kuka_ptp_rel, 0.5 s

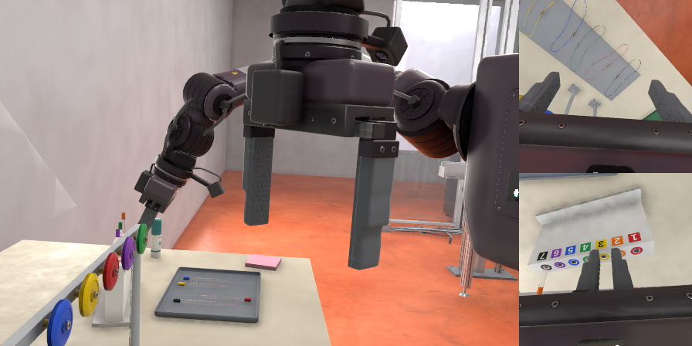R joints 26 115 -43 108 -51 -1 134, 402 -587 142, 34 -24 -91, 57 82 0, 14. L joints 149 -9 -139 82 -34 64 -171, 500 -41 305, 0 0 -100, 0 100 0, 110. Torso joints 747. Camera 740 221 397, -59 -79 -15, -80 59 6

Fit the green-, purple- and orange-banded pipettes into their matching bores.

R: PTP_REL {A1 -4.75, A2 -3.22, A3 8.35, A4 -1.92, A5 -6.67, A6 1.54, A7 1.14}
L: PTP_REL {A1 0.23, A2 0.11, A3 0.10, A4 0.18, A5 -0.05, A6 0.03, A7 0.03}
SET_torso({t1 -0.8})
